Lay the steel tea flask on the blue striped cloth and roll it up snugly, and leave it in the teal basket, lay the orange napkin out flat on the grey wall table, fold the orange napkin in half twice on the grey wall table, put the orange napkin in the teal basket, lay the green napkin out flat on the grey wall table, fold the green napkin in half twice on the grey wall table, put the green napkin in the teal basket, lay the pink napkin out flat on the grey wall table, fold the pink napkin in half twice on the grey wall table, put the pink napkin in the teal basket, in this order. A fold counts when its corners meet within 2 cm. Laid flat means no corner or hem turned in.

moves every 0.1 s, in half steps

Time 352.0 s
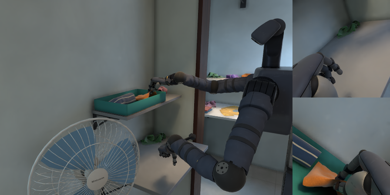C512 R506560586451582530430442542000t516538626i518552626m507545563r490543556l478542551e613556604 L532636507515595528540520411033t515487624i515420625m506456575r490460566l479461559e565592399

R507506494496502494500
R507506494495502496500
R507506494496500494500
R506508496496500494500
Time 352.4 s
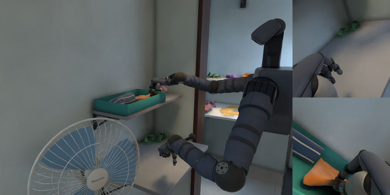C512 R507562585454585528428447544000t516538626i518552626m507545563r490543556l478542551e613556603 L532636507515595528540520411033t515487624i515420625m506456575r490460566l479461559e565592399

R506506496498502495500
R506508496496502494500
R504506495497500492500
R504506495495500492500
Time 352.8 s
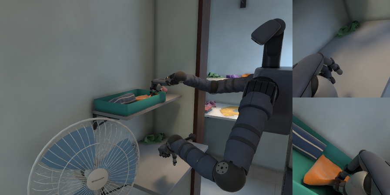C512 R508563584459587526426451546000t516538626i518552626m507545563r490543556l478542551e612556603 L532636507515595528540520411033t515487624i515420625m506456575r490460566l479461559e565592399

R506506496495502492500
R506508496495502492500
R504508495495500492500
R504508495495500492500
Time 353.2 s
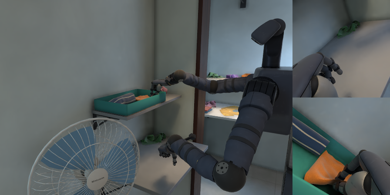C512 R510565582465591522423458548000t516538626i518552626m507545563r490543556l478542551e611556602 L532636507515595528540520411033t515487624i515420625m506456575r490460566l479461559e565592399

R503506497495502492500
R503506497495502492500
R503504497495500492500
hold
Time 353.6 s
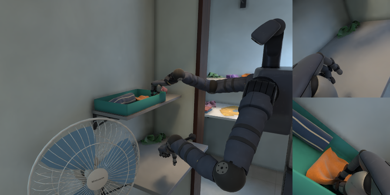C512 R511567581471594519421466551000t516538626i518552626m507545563r490543556l478542551e610555601 L532636507515595528540520411033t515487624i515420625m506456575r490460566l479461559e565592399

R500500500
hold
hold
R500502500496502494500
R498504499492502486500t500514495i500489496m500500502r500499502l500499501
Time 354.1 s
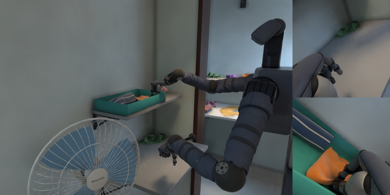C512 R511567582473595517420468552000t516538626i519552626m507545563r490543556l478542551e609555601 L532636507515595528540520411033t515487624i515420625m506456575r490460566l479461559e565592399

R496502500491500486500t500504498i499500499m500500506r500499504l501498503
R495500502491500486500t499502499i498502500m500499510r500496507l501497508
R493498506t500493499i498512500m500499508r500498508
R492494505497500497500t500501499i498507500m500500505r500499505
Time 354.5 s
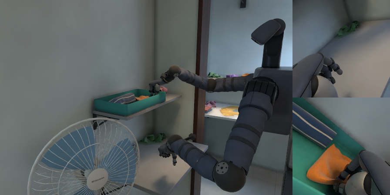C512 R510567582483598512418479553000t515536625i516554626m507544572r490540563l479539558e606552599 L532636507515595528540520411033t515487624i515420625m506456575r490460566l479461559e565592399

R492494505t500493499i498512498m500500502r500501503
R493494506t500499499i500502499r500500502l500500501
R494494504t500491500i499509500
R494492504t500495500i500504500
